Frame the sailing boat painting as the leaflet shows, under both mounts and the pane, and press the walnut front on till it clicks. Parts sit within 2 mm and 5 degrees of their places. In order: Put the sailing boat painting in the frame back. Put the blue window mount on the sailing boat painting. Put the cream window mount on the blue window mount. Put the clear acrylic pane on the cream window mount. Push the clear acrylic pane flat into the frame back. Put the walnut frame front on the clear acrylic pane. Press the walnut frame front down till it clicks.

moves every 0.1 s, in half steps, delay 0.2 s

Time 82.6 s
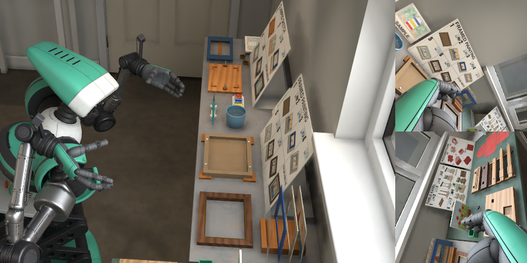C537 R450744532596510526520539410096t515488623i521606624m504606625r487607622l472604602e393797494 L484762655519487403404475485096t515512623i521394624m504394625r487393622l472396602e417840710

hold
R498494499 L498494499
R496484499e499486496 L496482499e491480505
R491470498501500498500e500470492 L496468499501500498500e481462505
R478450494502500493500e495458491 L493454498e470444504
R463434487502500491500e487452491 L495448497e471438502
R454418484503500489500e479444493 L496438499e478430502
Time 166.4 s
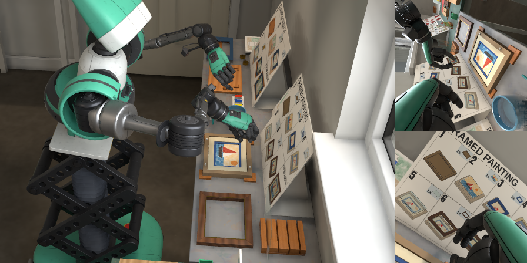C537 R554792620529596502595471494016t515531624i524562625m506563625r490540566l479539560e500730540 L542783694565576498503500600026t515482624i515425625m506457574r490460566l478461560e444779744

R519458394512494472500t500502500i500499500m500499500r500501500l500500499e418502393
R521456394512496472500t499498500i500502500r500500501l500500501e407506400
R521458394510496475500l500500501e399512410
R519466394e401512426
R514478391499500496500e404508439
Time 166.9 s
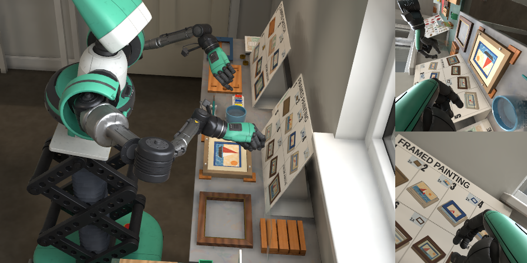C537 R559780593552585511585448495013t515533624i524561625m506562625r490540566l479539560e477730515 L542783694565576498503500600026t515482624i515425625m506457574r490460566l478461560e444779744

R511490388494504510500e412504452
R509496386491506521500e426500467
R508500385488506528500e438498476
R509506386485506531500
R514508398487506530500
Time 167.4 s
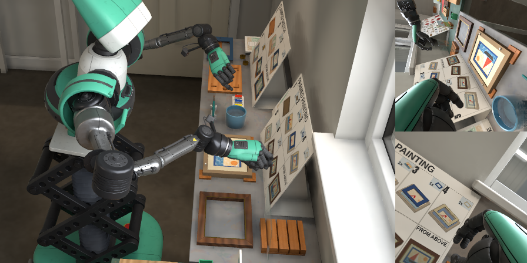C537 R560778564543590506590457495015t515532624i524562625m506562625r490540566l479539560e456731505 L542783694565576498503500600026t515482624i515425625m506457574r490460566l478461560e444779744

R521514412487506532500
R532520436492504533500
R540524461494502534500
R534520481497502528500
R524514490499502519500
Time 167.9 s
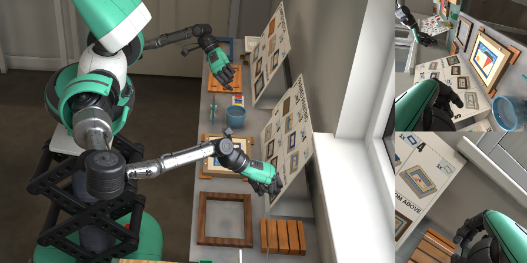C537 R563782544516599499599484494015t515532624i524562625m506562625r490540566l479539560e458728505 L542783694565576498503500600026t515482624i515425625m506457574r490460566l478461560e444779744

R511506495
R504502499500500502500
hold
hold
R500506500499500502500
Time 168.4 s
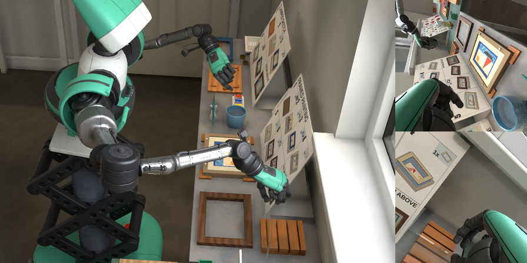C537 R566785543507600500600493493015t515532624i524562625m506562625r490540566l479539560e463727508 L542783694565576498503500600026t515482624i515425625m506457574r490460566l478461560e444779744

R498514500500500506500
R498526500500500508500
R498530500500500508500
R500530498500500506500
R500522500501500504500e505496503
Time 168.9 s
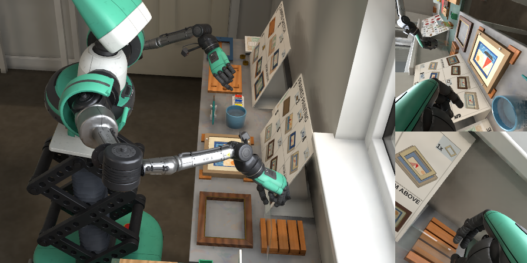C537 R566789543502600500600498493015t515532624i524562625m506562625r490540566l479539560e465727508 L542783694565576498503500600026t515482624i515425625m506457574r490460566l478461560e444779744

R500514500
hold
hold
R500498500t500502500i500498500m500498500
Rt500504500i500496500m500496500
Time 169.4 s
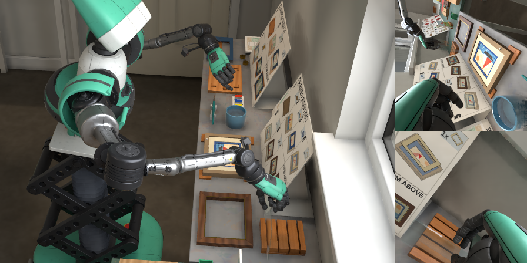C537 R566792543500600500600500493014t515532624i524562625m506562625r490540566l479539560e466727509 L542783694565576498503500600026t515482624i515425625m506457574r490460566l478461560e444779744

Ri500496500
Rt500503500i500495500m500496500
R500500500t500503500i500495500m500496500
Rt500503500i500495500m500496500
Rt500503500i500495500m500496500
Rt500500501i500497500m500496500
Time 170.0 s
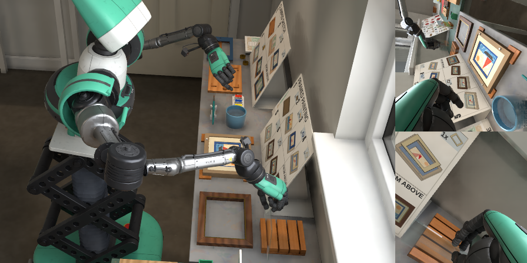C537 R566792543500600500600500493003t515537624i524555625m506555625r490540566l479539560e466727509 L542783694565576498503500600026t515482624i515425625m506457574r490460566l478461560e444779744

Rt501505498i499498498m500499499r500500499
Rt502513495i498495497m499497497r500500497l500500497
Rt502518493i498494497m499495497l501500497
Rt502515494i498492497m499494497r500500497
Rr500500497l501501497
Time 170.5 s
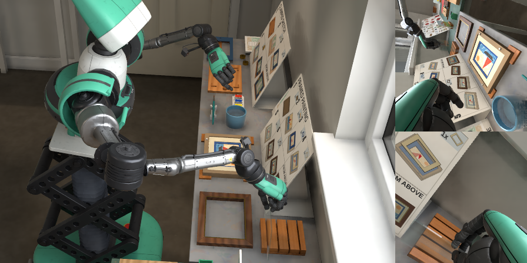C537 R566793543500600500600500493000t515539624i523553625m506553624r490540564l479539558e466727509 L542783694565576498503500600026t515482624i515425625m506457574r490460566l478461560e444779744

Rm500493497
Rr500500497l500500498
Rt501514495r500500497l500500498
hold
Rm499494497r499501498l500501498
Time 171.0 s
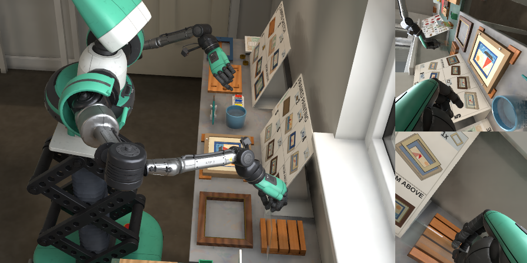C537 R566792543500600500600500493000t515540623i523553625m506553625r491540560l479540554e466727509 L542783694565576498503500600026t515482624i515425625m506457574r490460566l478461560e444779744

R500490500
R500482500
R496468499500500498500r500501499l500501499
R487462499499500494500
R467458498500500485500
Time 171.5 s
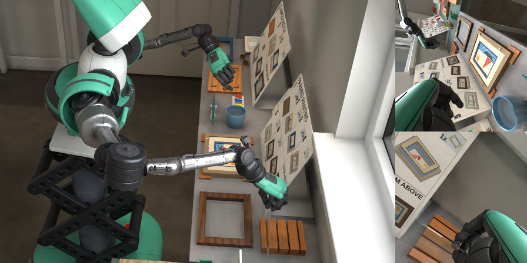C537 R566790543500600500600500493000t515539624i523553625m506553625r490541558l479541552e465726509 L542783694565576498503500600026t515482624i515425625m506457574r490460566l478461560e444779744

R444464498500500477500r500501499
R424472500501498471500
R418480508501498471500
R427486531501500481500
R446488557
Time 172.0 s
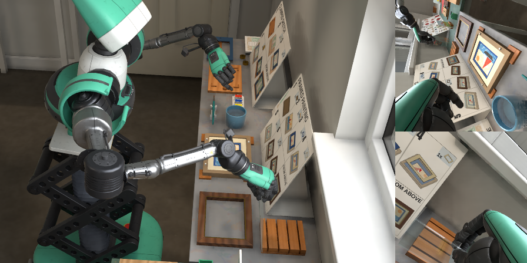C537 R554782543518598499598482494000t515539624i523553625m506553625r490542556l478542551e445733502 L542783694565576498503500600026t515482624i515425625m506457574r490460566l478461560e444779744

R468490584500498506500
R480494602500498515500
R486494609500500518500e596450528 Le500500502
R486494609500500518500e601444541
R485492607499500519500e599440549
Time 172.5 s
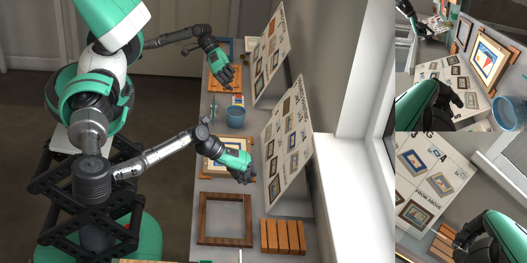C537 R545779562518598499598482494000t515540624i523553625m506553625r490542556l478542551e454729504 L542783694565576498503500600026t515482624i515425625m506457574r490460566l478461560e444779744

R485494607499500519500
R487496604500500516500
R485502598499500513500
R486504592497500511500e571466571
R486508586496498509500e564472575
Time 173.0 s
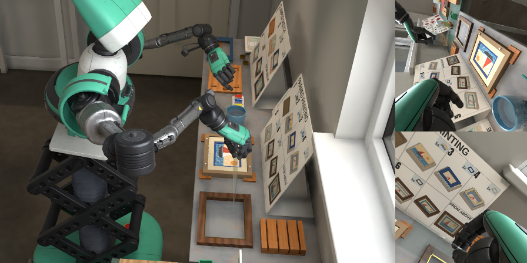C537 R543778590503600500600497494000t515540624i523553625m506553625r490542556l478542551e478717518 L542783694565576498503500600026t515482624i515425625m506457574r490460566l478461560e444779744

R487508581496498507500e556476575
R487510581495500505500
R485508582495500505500
R485510582496500507500
R485510582496498507500
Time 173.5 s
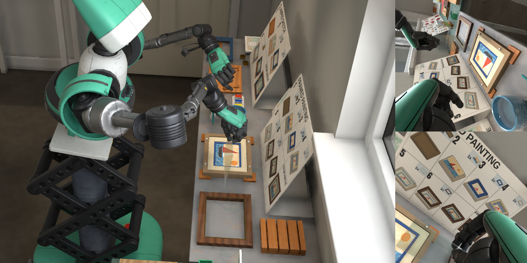C537 R540780612496600496600504494000t515540624i523553625m506553625r490542556l478542551e494712537 L542783694565576498503500600026t515482624i515425625m506457574r490460566l478461560e444779744

R487510581495498505500e533498582
R488508577495500505500e525494584
R487508571497500505500
R489508556497500505500
R493504539
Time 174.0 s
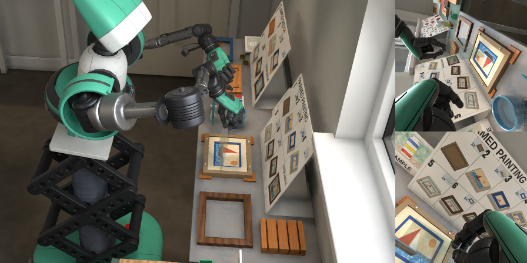C537 R538783632489599492599510494000t515540624i523553625m506553625r490542556l478542551e503712558 L542783694565576498503500600026t515482624i515425625m506457574r490460566l478461560e444779744

hold
R497500505
R500498500
hold
R500500500
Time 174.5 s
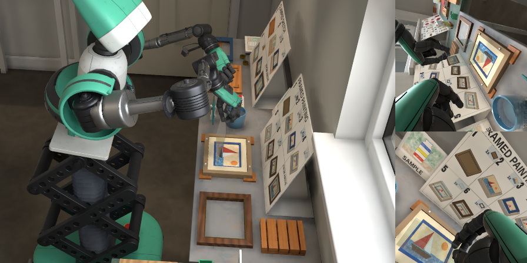C537 R536784639488599491599512494000t515540624i523553625m506553625r490542556l478542551e504713563 L542783694565576498503500600026t515482624i515425625m506457574r490460566l478461560e444779744

R496504501
R491510504498500500500
R486514510498502499500
R483516515
R487512514
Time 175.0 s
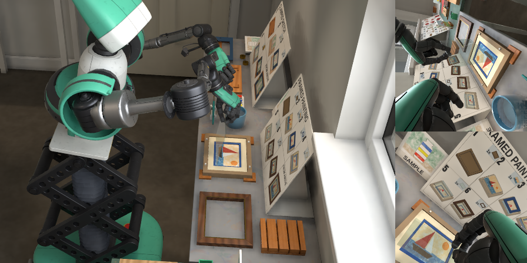C537 R535785640488599490599512494000t515540624i523553625m506553625r490542556l478542551e505713564 L542783694565576498503500600026t515482624i515425625m506457574r490460566l478461560e444779744

R492508510503502497500
R495508497510502498500
R494510485514502499500
R496510483513500501500
R497508486509500502500
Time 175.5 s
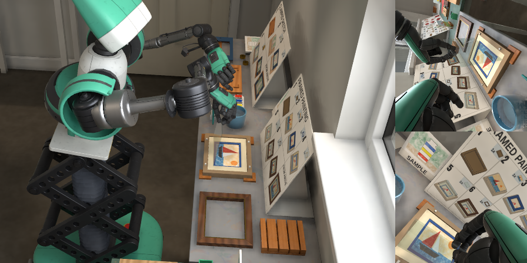C537 R533788642490599494599510493000t514540624i523552625m506553625r490542556l478542551e505715563 L542783694565576498503500600026t515482624i515425625m506457574r490460566l478461560e444779744

R499502494504500501500
R500500498
hold
hold
hold
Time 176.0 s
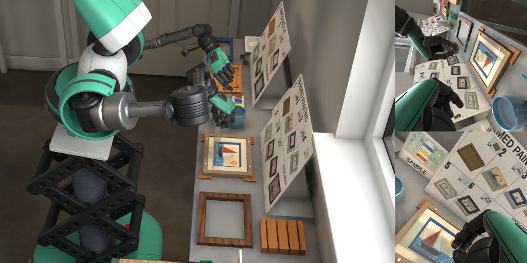C537 R533789640490599499599510493000t514540624i523552625m506553625r490542556l478542551e505716560 L542783694565576498503500600026t515482624i515425625m506457574r490460566l478461560e444779744

R500498500
hold
R498496499
R491496498499500504500e498492500
R483498498500500506500
R485500500500500510500
R494502501500500515500
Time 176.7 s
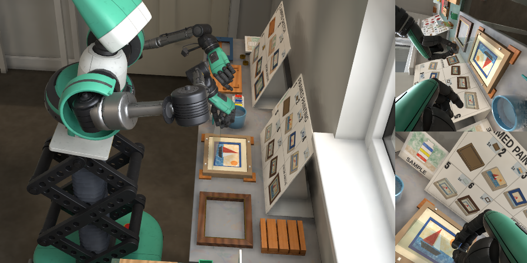C537 R532789639489599499599511493000t514540624i523552625m506553625r490542556l478542551e505715559 L542783694565576498503500600026t515482624i515425625m506457574r490460566l478461560e444779744

R510504500499500519500
R521506501499500521500
R529506501501500522500t500514495r500501499
R531510500500500527500
R535512500501500529500
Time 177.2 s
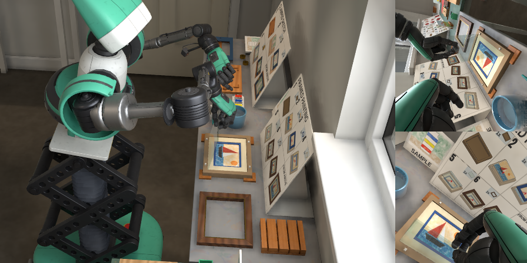C537 R532790639474596500596526493000t514539624i523552625m506553625r490542556l478542551e505718559 L542783694565576498503500600026t515482624i515425625m506457574r490460566l478461560e444779744

R537514501500500531500
R533514500500500527500
R525510500499500521500
R512504499
R504500501
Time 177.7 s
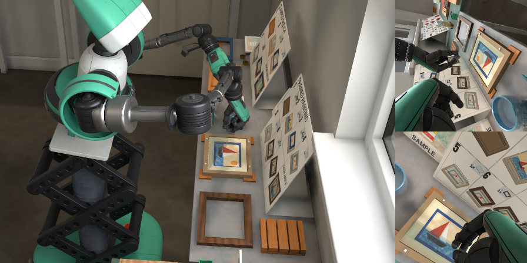C537 R540793639451587501587549494000t514539624i523552625m506553625r490543556l478542551e508726563 L542783694565576498503500600026t515482624i515425625m506457574r490460566l478461560e444779744

hold
hold
hold
R500498500
R498494499
R494492500500500498500
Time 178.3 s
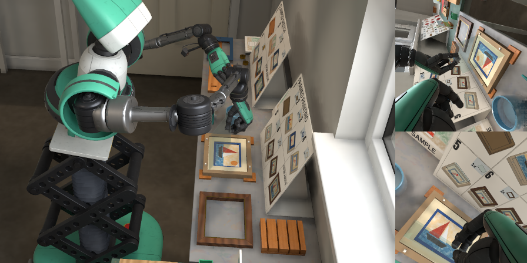C537 R541794639448586501585552494000t514539624i523552625m506553625r490543556l478542551e508726564 L542783694565576498503500600026t515482624i515425625m506457574r490460566l478461560e444779744

R489492499497502497500e498486499
R487494499498502499500e498486500
R498500499498502507500
R508506500500502515500
R515508500500500516500
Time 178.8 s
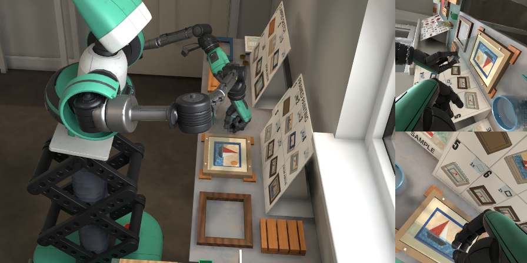C537 R539792639449586501586551493000t514539624i523552625m506553625r490543556l478542551e507724564 L542783694565576498503500600026t515482624i515425625m506457574r490460566l478461560e444779744

R513506501501500514500
R506502500500500508500
hold
hold
hold
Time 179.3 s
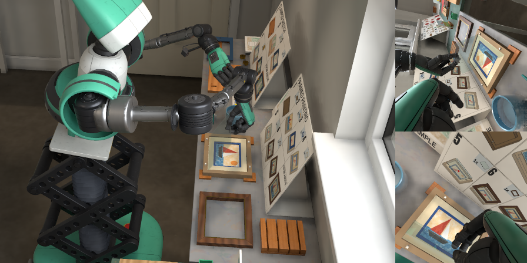C537 R541794639440580501580560493000t514539624i523552625m506553625r490543556l478542551e508727567 L542783694565576498503500600026t515482624i515425625m506457574r490460566l478461560e444779744

R500500498501500498500t501511496i499495498m500495498
R500498498501500496500t500504498i500498499m500498499
R500498498500500494500t500499500i500501500m500501500
R498498499502500493500t500499500i500501500
R498500499502498493500t500499500i500502500m500502500
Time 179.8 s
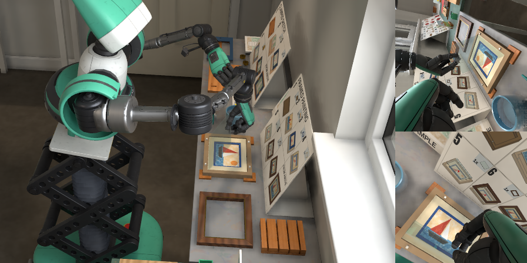C537 R541793639442581502581558493000t514538624i523553625m506553625r490543556l478542551e508727566 L542783694565576498503500600026t515482624i515425625m506457574r490460566l478461560e444779744

R498500499502498493500t500498500i500503500m500503500
R498500499502500493500t500495500i500507500m500506500r500499501l500499501
R500500498504500493500t500489500i500512500m500512500r500499502l501498503
R504506499502498493500t501490500i500512500m500511500r500498506l501498505
R512514499502498493500t501493500m500508500r500499504l500499504
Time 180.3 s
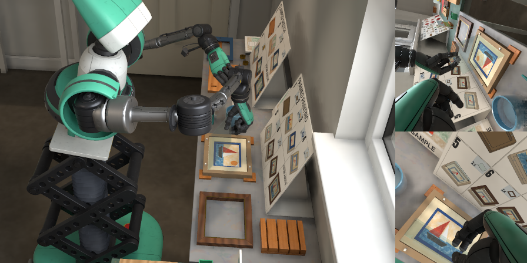C537 R541794639447585503585553494010t514534624i523559625m506559625r490542556l478541552e507726563 L542783694565576498503500600026t515482624i515425625m506457574r490460566l478461560e444779744

R520526499500500494500
R529534499500500492500r500498503l500500502
R529540499500500492500r500498503
R525542500501500489500r500499503l501500502e502512510
R519546501501500487500
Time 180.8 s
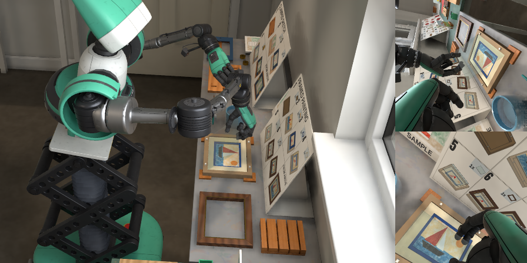C537 R546800638453588503588548495029t515525624i523569625m506570625r490540563l478539557e508729564 L542783694565576498503500600026t515482624i515425625m506457574r490460566l478461560e444779744

R515546500500500485500r500501501l500500502
R510548500500500485500r500501501
R508544500500500484500r500501501l500500501
R508534500501500481500i501499500
R511520501500500477500
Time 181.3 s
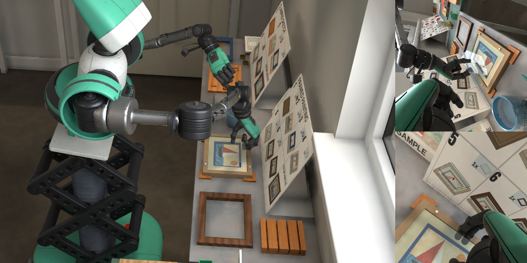C537 R551812638462593502593538495030t515525624i523570625m506570625r490540565l478539559e508733565 L542783694565576498503500600026t515482624i515425625m506457574r490460566l478461560e444779744

R510504500501500473500
R506490500501500471500e499478496
R494470500500500473500e498468492
R484454500500500475500e496460491
R481452499500500482500i499500500
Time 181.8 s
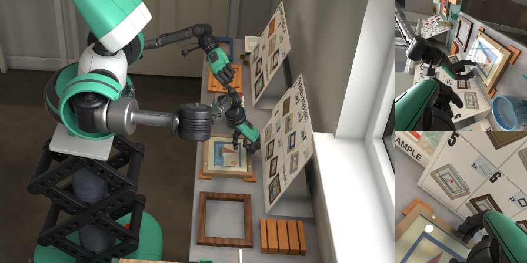C537 R554815638484599501598516494030t515525624i524569625m506570625r491540566l479539560e508730564 L542783694565576498503500600026t515482624i515425625m506457574r490460566l478461560e444779744

R483462498501500487500
R489482499500500494500
hold
hold
hold
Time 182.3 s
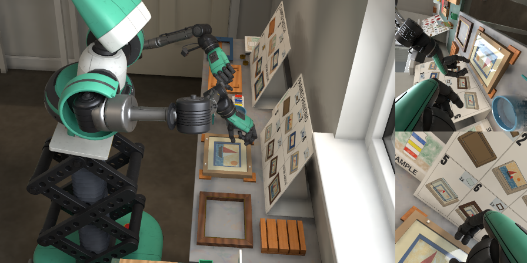C537 R551806638497600501600503494030t515525624i523570625m506570625r491540566l479539560e507725562 L542783694565576498503500600026t515482624i515425625m506457574r490460566l478461560e444779744

R498498500
Rt500496501i500505501m500496498
Rt500485502i498517502m499484487
Rt500473501i496528500m499475469
Rt500470498i495528497m500480461
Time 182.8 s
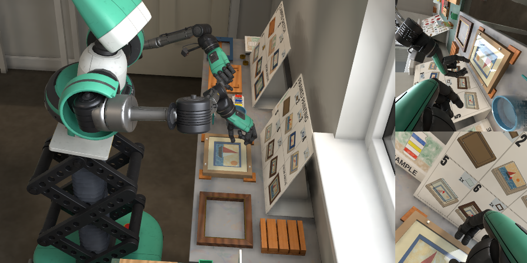C537 R551806638496600501600504494035t515519625i523577627m506563620r491540566l479539560e507725562 L542783694565576498503500600026t515482624i515425625m506457574r490460566l478461560e444779744

Rt501478497i494518497m501493470
Rm501499485
Rt500496499m501499494
Rm500500495
hold
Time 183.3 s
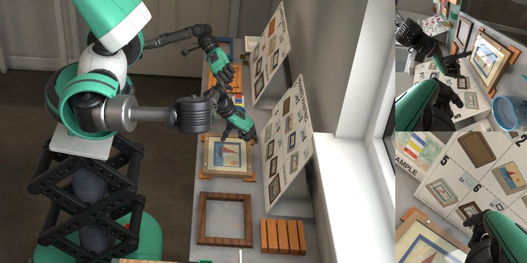C537 R551806638496600501600504494071t515488623i516605624m506543578r491540566l479539560e507725562 L542783694565576498503500600026t515482624i515425625m506457574r490460566l478461560e444779744

hold
R497498488498496499500t500505501i500490501 L499502486
R495496472495488495500t500510501i499484501 L499504471
R492494451492480492500t500512501i500485501 L499508447
R489494433491472490500t500513500i500487500 L498512426
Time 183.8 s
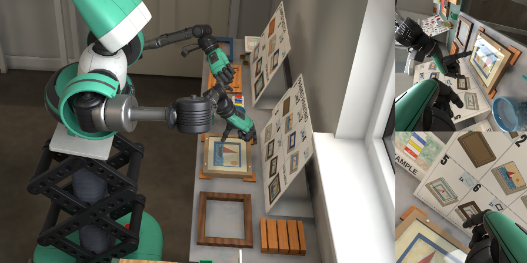C537 R550806636498600499600502498061t515493624i515595625m506544574r491540566l479539560e507724560 L542784691565576498503500600026t515482624i515425625m506457574r490460566l478461560e444779744

R488492420489466488500t500512500i500487500e474476420 L499514412
R485492417488464486500t500513500i500489500e466470420 L498516408500502500500
R485492415486462487500t500512500i500495500e458476416 L498518408e539522476
R485488415486462487500t500502500i500498500 L498514408
R483494416487464489500t500506499i500492499m500500498r500500499l500500499e442508399 L497518404
